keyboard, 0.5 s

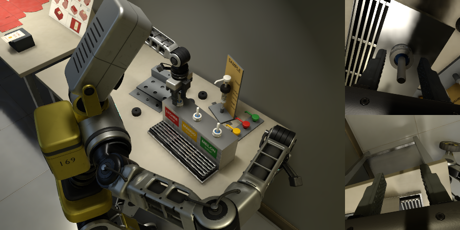R 273 819 504, 0 100 0, -76 0 -65, 50. L 25 885 953, 0 100 0, 64 0 76, 46. Base. Camera 1062, 0 72 70, 100 0 0

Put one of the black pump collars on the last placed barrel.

L> a61 f5 w28 q12 z18
